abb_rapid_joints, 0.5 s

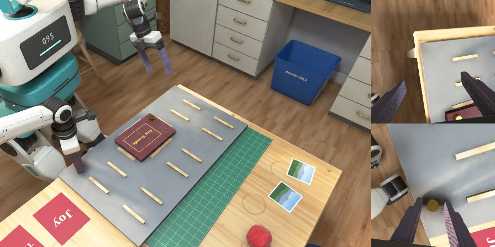R joints 104 52 -117 132 -94 72 -151, 328 -201 35, 0 0 -100, 76 -65 0, 40. L joints 81 67 -70 135 -104 93 -38, 406 260 142, 34 2 -94, 91 -24 33, 104. Torso joints 300. Base. Camera 869 -610 880, -25 64 -73, 92 39 3
T_ROB_R: MoveAbsJ [104.3,52.3,-117.3,131.7,-94.0,72.4,-151.2], vmax, fine, tool0;
T_ROB_R: g_MoveTo 40.0;
T_ROB_L: MoveAbsJ [80.6,67.4,-70.4,134.9,-103.6,93.1,-38.4], vmax, fine, tool0;
T_ROB_L: g_MoveTo 104.0;
Set_torso [300.4];
Set_base [0.0,0.0,0.0];

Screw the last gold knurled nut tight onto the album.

T_ROB_R: g_MoveTo 0.0;
Set_base [0.1,0.0,0.0];
